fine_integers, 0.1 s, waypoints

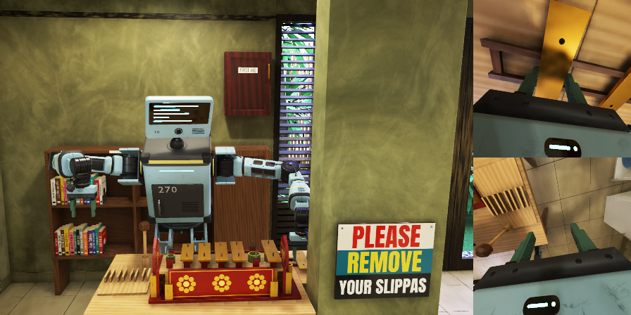R 480 -368 1013, 0 0 -100, 0 -100 0, 70. L 416 584 764, 0 0 -100, -5 -100 0, 51. Base. Camera 2189 156 1538, -98 7 -17, 7 100 1
48008,-36787,101282,31404,-76,-6,6974,41647,58400,76373,-31402,800,7,5077,0,0,0

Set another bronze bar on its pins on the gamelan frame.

48011,-36837,101260,31470,-102,-58,6974,41738,58412,81861,-31403,788,2,3879,2,18,-2
